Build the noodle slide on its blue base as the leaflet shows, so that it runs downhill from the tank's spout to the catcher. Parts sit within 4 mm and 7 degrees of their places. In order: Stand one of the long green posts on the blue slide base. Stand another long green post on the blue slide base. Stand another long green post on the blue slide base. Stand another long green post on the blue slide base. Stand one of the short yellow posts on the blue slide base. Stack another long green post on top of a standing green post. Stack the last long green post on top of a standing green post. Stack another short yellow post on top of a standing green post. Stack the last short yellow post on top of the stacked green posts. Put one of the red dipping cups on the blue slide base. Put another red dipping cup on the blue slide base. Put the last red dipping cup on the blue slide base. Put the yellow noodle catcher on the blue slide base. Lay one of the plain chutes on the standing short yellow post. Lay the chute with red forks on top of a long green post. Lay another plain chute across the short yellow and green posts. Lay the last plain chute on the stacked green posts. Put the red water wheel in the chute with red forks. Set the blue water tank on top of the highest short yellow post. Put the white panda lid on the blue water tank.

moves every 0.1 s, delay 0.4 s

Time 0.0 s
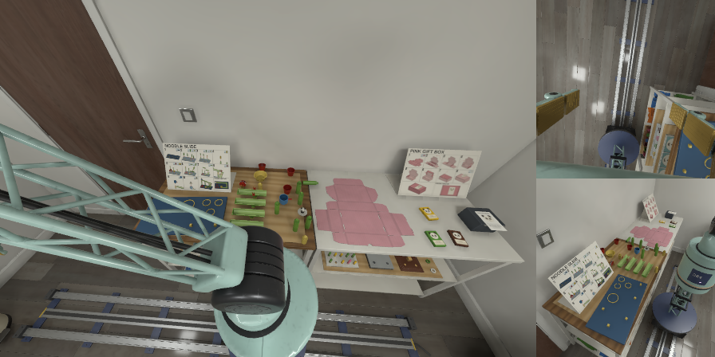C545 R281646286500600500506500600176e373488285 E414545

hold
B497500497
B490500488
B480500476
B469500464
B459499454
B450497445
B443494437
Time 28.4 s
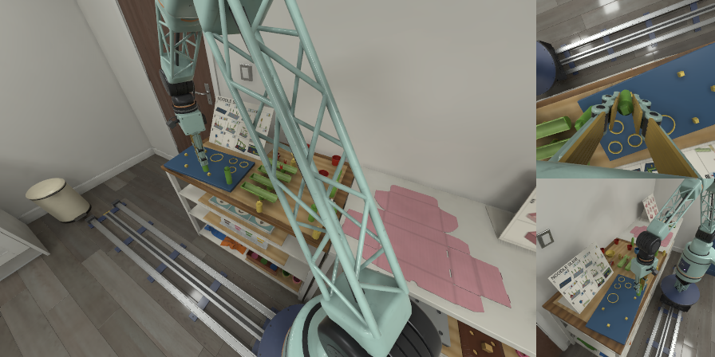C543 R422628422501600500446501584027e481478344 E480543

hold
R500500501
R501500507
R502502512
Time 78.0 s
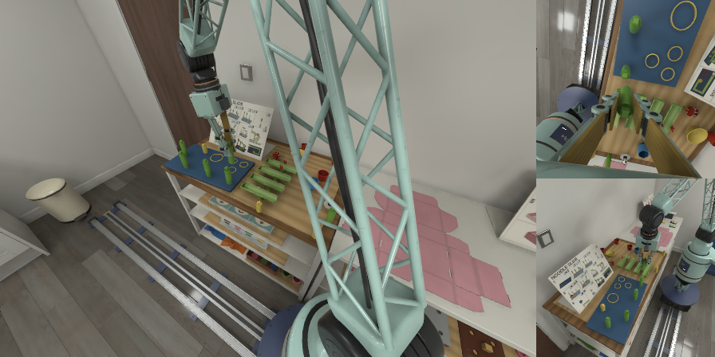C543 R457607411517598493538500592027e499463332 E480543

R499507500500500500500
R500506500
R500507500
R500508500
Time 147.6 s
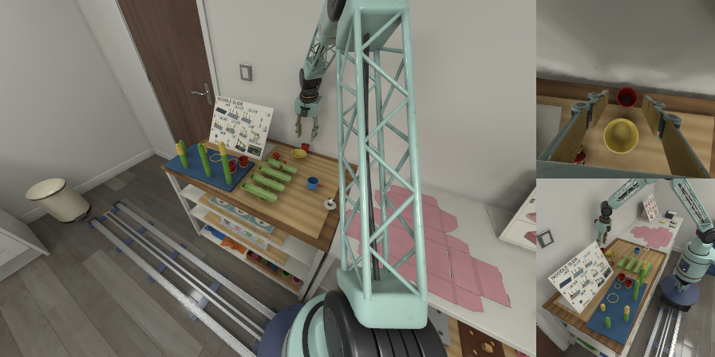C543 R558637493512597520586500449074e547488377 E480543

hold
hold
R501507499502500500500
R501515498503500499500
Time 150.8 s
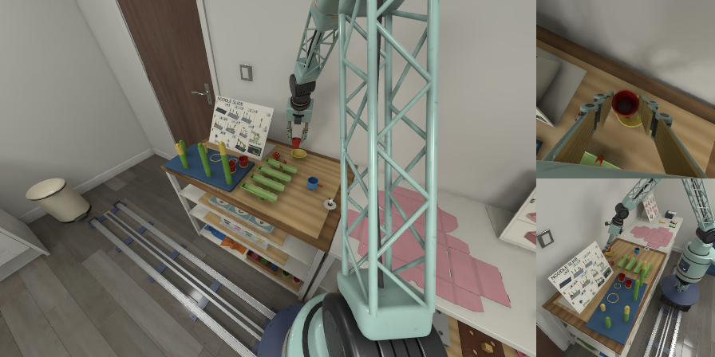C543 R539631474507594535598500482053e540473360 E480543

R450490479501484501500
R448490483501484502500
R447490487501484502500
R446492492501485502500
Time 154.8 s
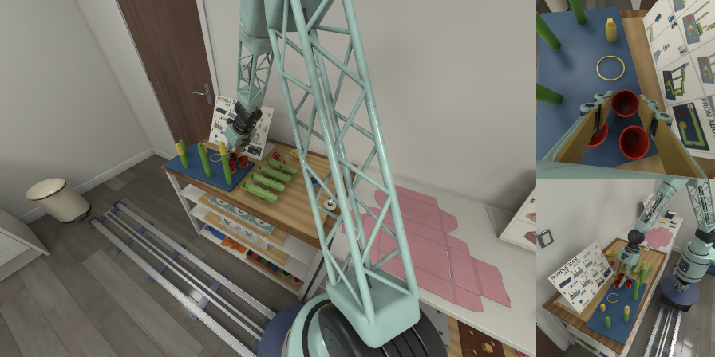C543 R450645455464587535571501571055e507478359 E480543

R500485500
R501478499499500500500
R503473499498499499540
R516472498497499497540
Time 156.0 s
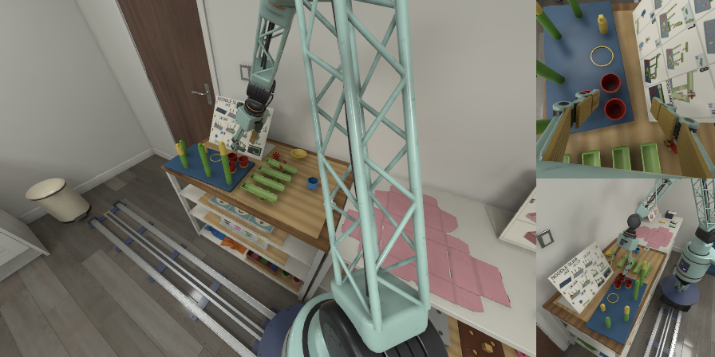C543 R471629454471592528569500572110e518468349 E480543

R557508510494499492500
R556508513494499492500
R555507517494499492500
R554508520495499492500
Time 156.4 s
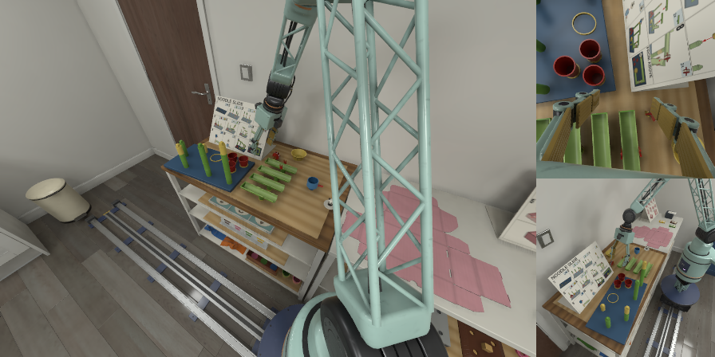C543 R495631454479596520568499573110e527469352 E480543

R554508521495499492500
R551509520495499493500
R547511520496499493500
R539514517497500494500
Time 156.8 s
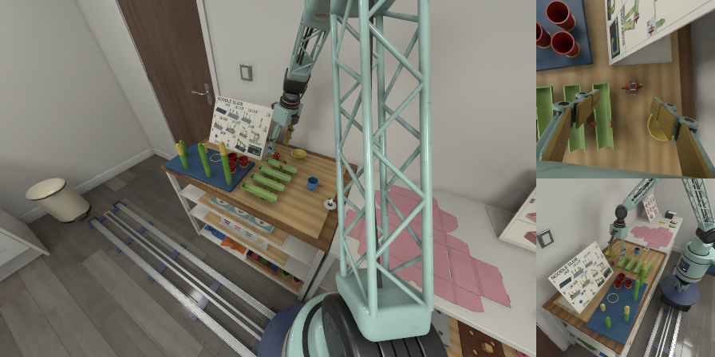C543 R516633459487598513567500574110e536473360 E480543

R528518512497500494500
R517519508
R507517504499499497500
R502511502
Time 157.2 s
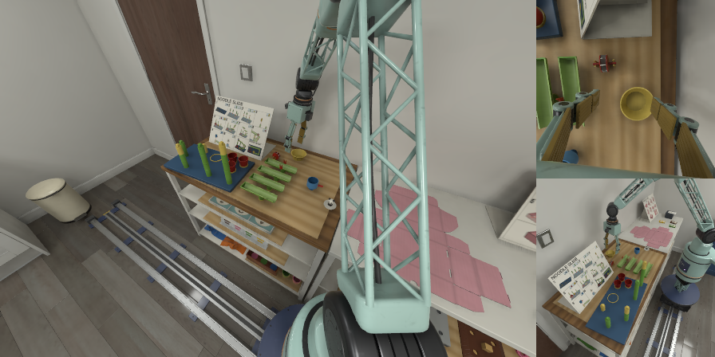C543 R539637469496600504565500576110e543481369 E480543

R500506501500500498500
hold
hold
hold
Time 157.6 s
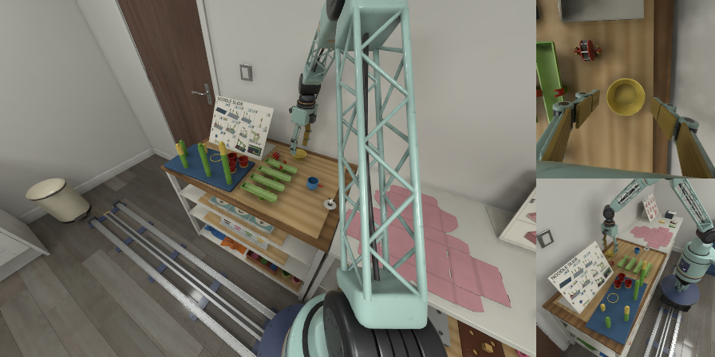C543 R546644472500600501565500576110e546488376 E480543

R499506499
R500511499
R500515500
R500514500
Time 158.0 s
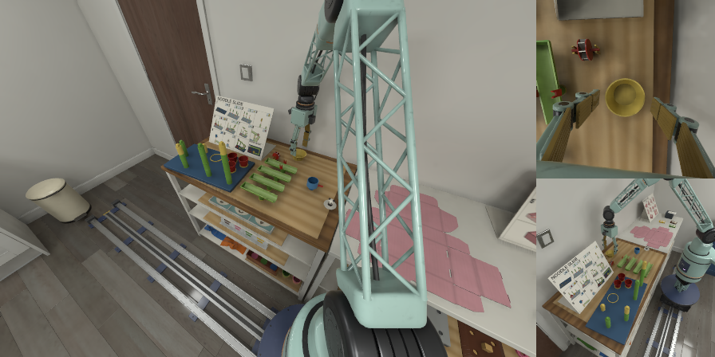C543 R546645472501600501565499576110e545489377 E480543

R500512500500500501500
R500509500
hold
hold
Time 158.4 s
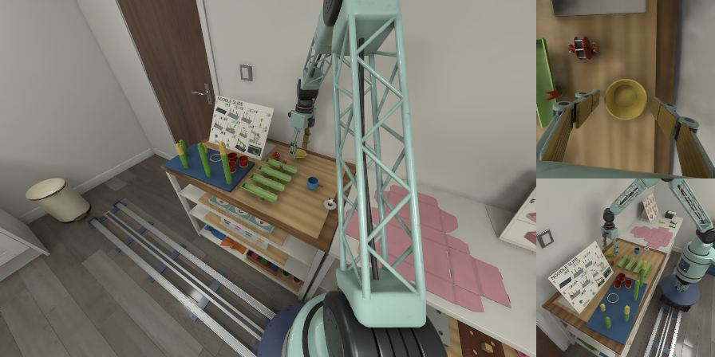C543 R546649472501600501565499576110e545490379 E480543

R500500500
R500501500500500500476
hold
hold
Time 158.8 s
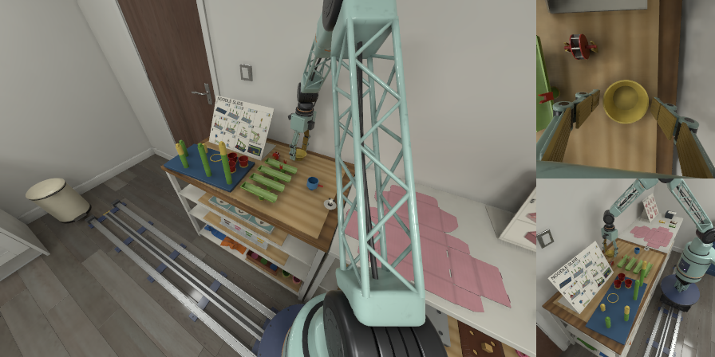C543 R546653472500600501565499576110e546492380 E480543

hold
hold
hold
R500496500
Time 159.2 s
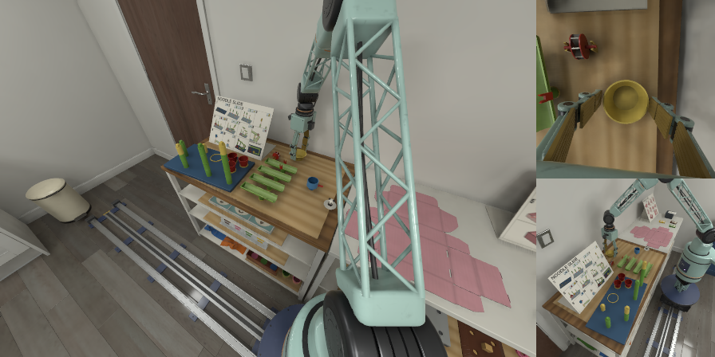C543 R546653472500600501565499576094e546492380 E480543

R500491500
R498482499
R495474496
R487467492499500500500
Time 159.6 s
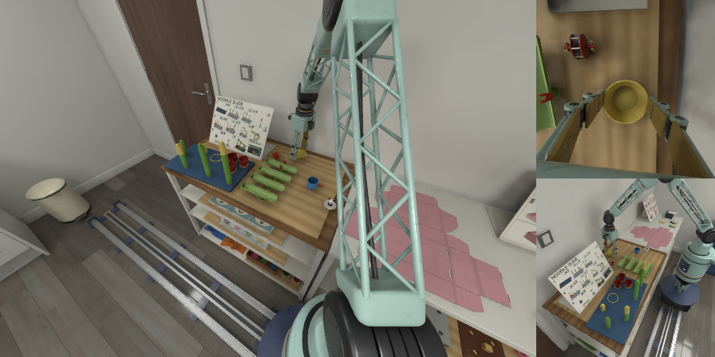C543 R546653472500600501565499576089e546492380 E480543

R475465487
R463470484
R455476481
R450484481
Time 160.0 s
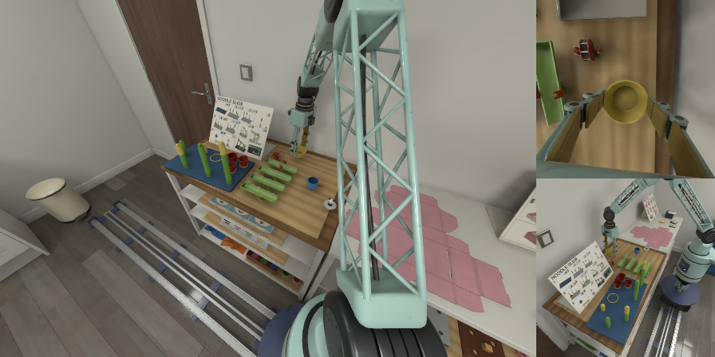C543 R544644470500600501565499576089e545489377 E480543

R447490480
R446494482
R445498483
R444500487
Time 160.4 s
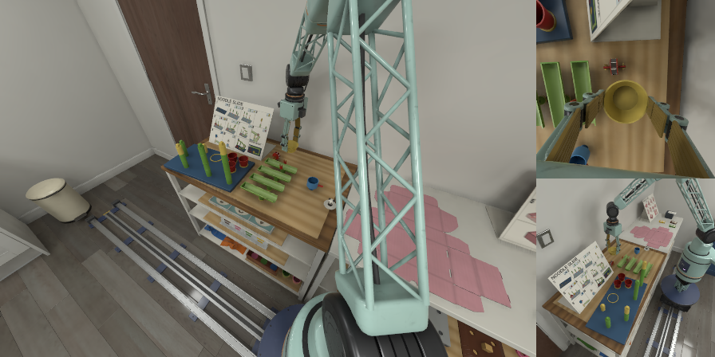C543 R528632463501600501565499576089e538480368 E480543

R444499490
R444499494
R443499498
R443500502
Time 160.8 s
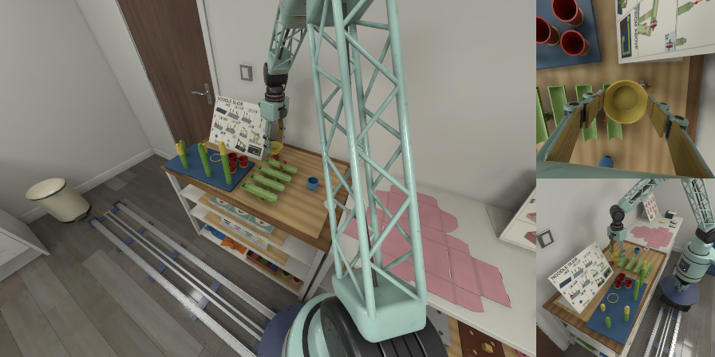C543 R505630456502600501565499576089e526476362 E480543

R443500506
R444500511
R445500514
R445500517
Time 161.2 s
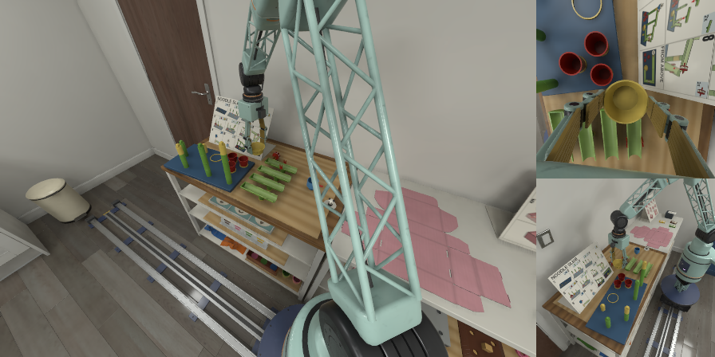C543 R482629454502600500565499576089e513478361 E480543

R446499519
R447501521
R447503522
R450508521
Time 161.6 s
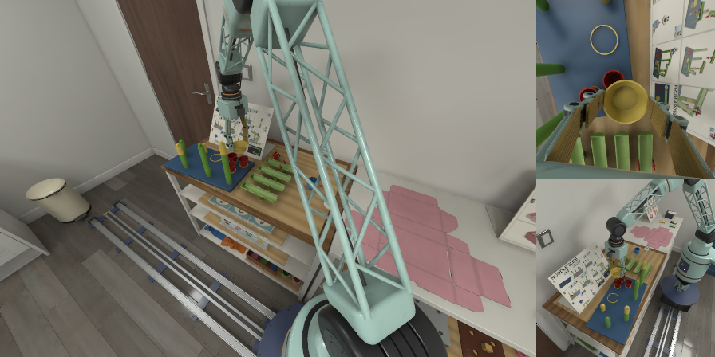C543 R458629458502600499565499576089e500485364 E480543

R456514518
R466520515
R477523511
R488522508
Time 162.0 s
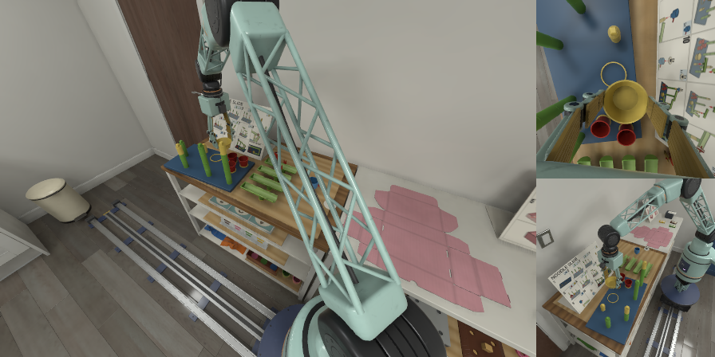C543 R435629467502600499565500576089e487498371 E480543

R496517505501501502500
R499510503
hold
R500500500501500501500
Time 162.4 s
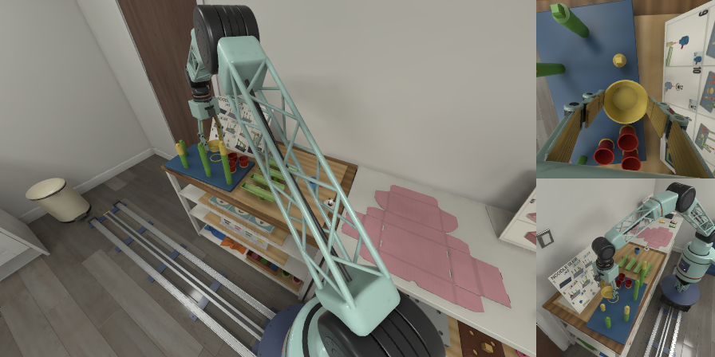C543 R422637472502600499565500576089e477511376 E480543

hold
hold
R502500494
R503501488
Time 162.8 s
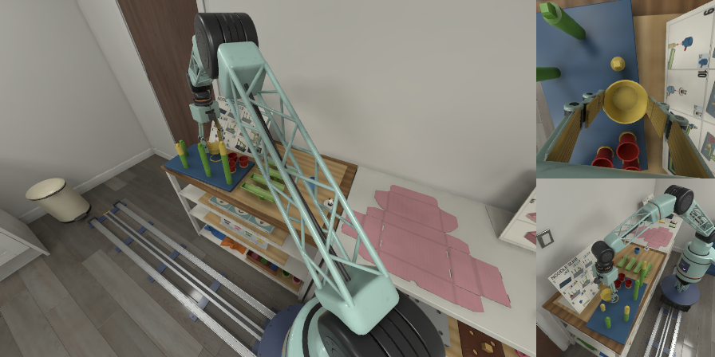C543 R421641473500600499566500575089e476514378 E480543

R504501483
R505503483
R504505486500500500500
R502508491
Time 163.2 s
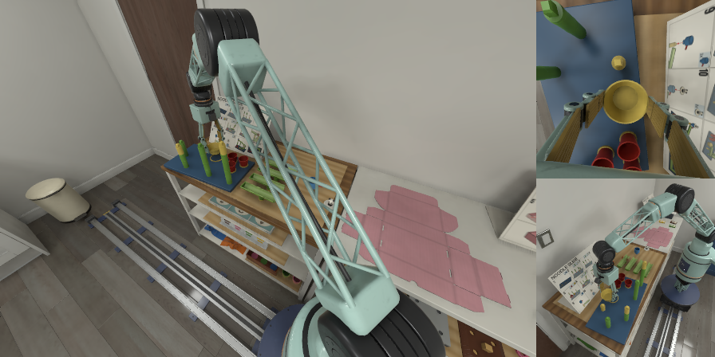C543 R422641471500600500566500575089e477513377 E480543

R500509496
R500507499
R500506500
R500507500
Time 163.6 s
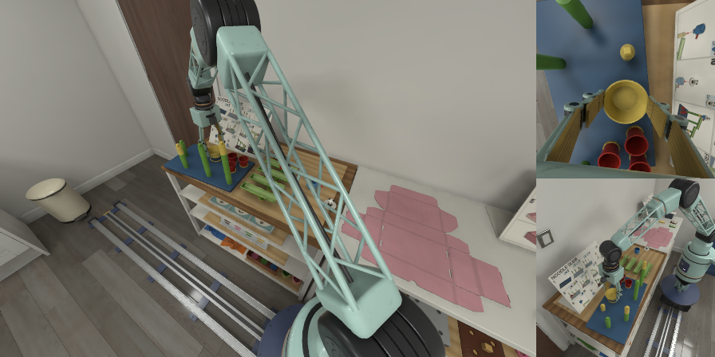C543 R424643465500600501566500575089e478507374 E480543

R500506500
R500505500
R500503500
hold
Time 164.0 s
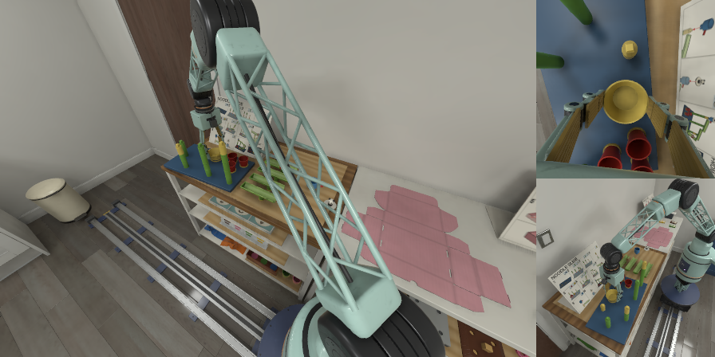C543 R424646464500600500566500575089e477508374 E480543

hold
R500501500500500500515
hold
hold
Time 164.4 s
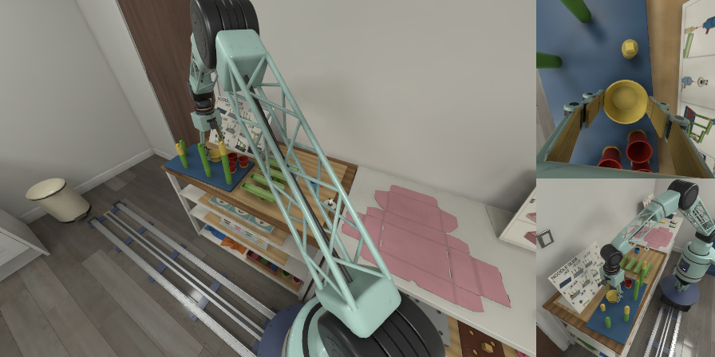C543 R424648464500600500566500575089e477508374 E480543

hold
hold
hold
R500497500
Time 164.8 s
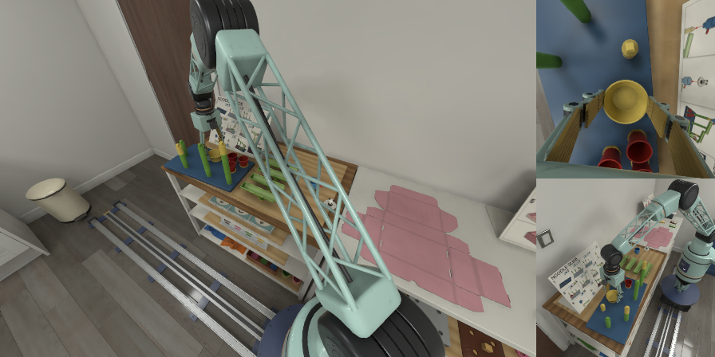C543 R424648464500600500566500575095e477508374 E480543

R500490500
R503481499
R508474497500499500500
R519474492500498499460
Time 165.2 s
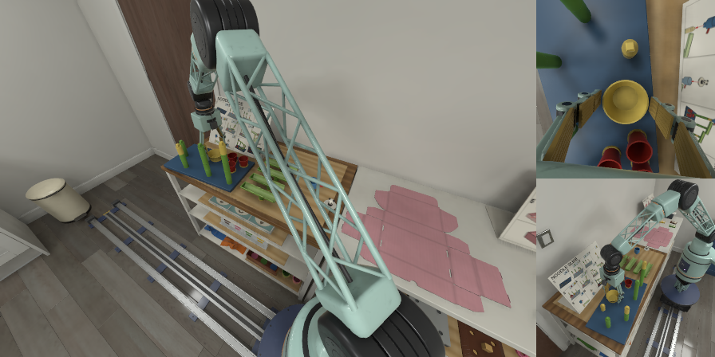C543 R424648464500600500566500575104e477508374 E480543

R534480485499497499460
R546489480499497499460
R551494479499497499460
R550497477498497499470
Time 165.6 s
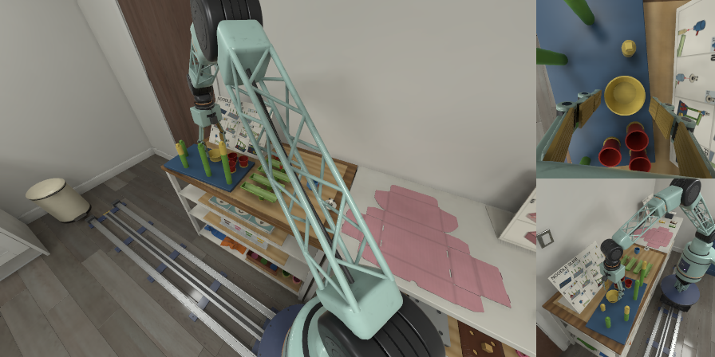C543 R426640464500600501565499576104e479504372 E480543

R550499476498497498500
R548499474498497498500
R546498471498497498500
R545498469498497497500
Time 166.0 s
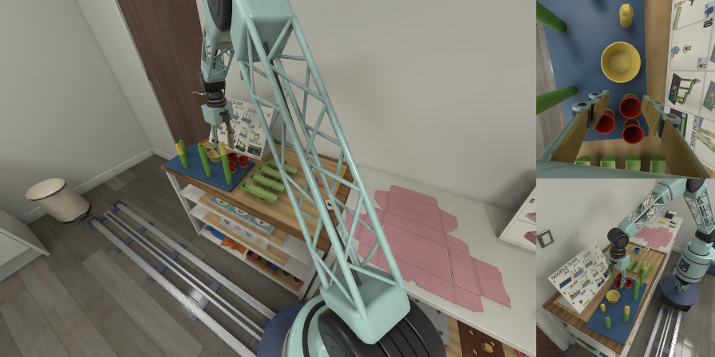C543 R445635455500600501562499579064e489491366 E480543

R543498466498497497500
R541499464
R539499462498498498500
R538499460498497498500
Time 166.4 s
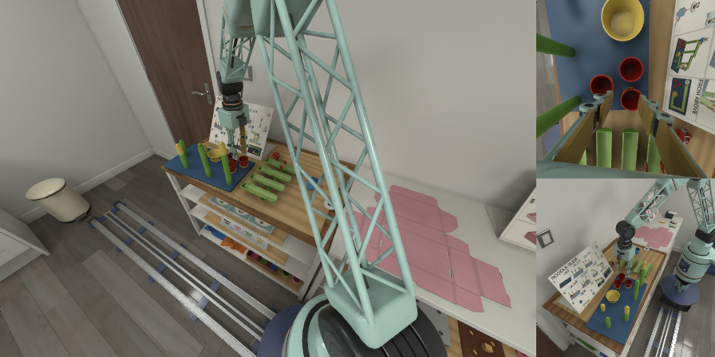C543 R465635444501600500558499581055e501480359 E480543

R536498458498497497500
R533499460498497497500
R530502463497497498500
R526508470497498498500
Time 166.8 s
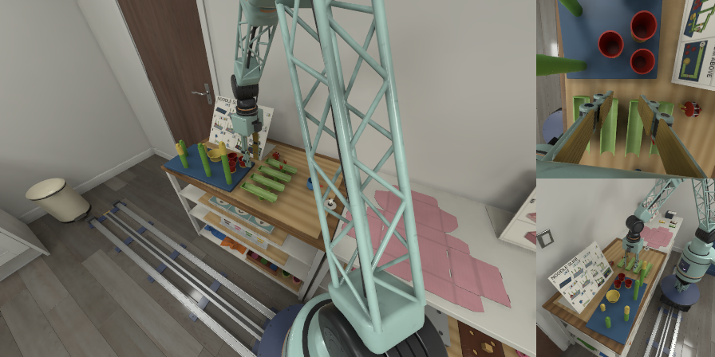C543 R480634431502600500555499583055e510470349 E480543

R520513477498498498500
R511515485
R505514492498499498500
R501510497
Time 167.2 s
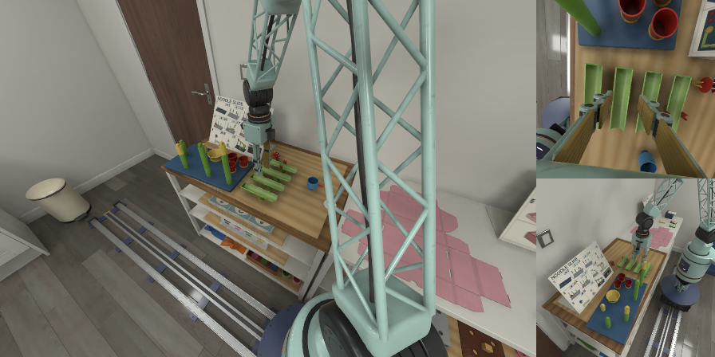C543 R494634414503600500551498586055e517462339 E480543

hold
hold
hold
hold
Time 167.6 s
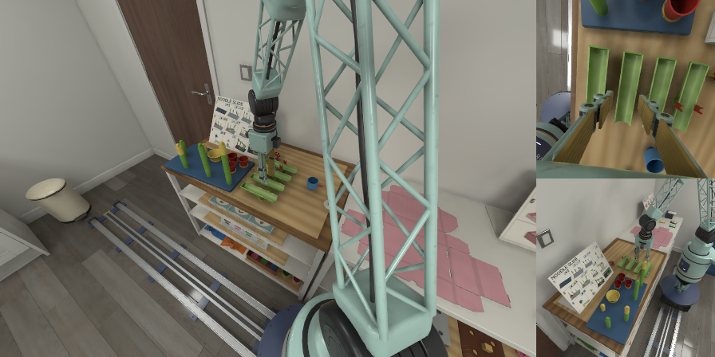C543 R500640406505600498549499587055e519462339 E480543

R501506502499501500500
R502512503498501499500
R502518503498501499500
R500517501
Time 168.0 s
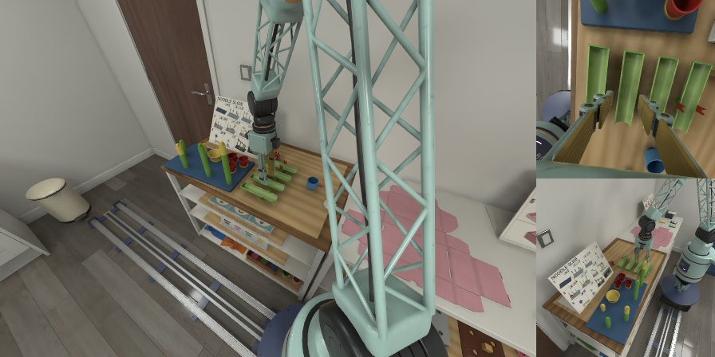C543 R500641406506600498549499587055e518463341 E480543

R500515500
R500510499500500500500
hold
hold
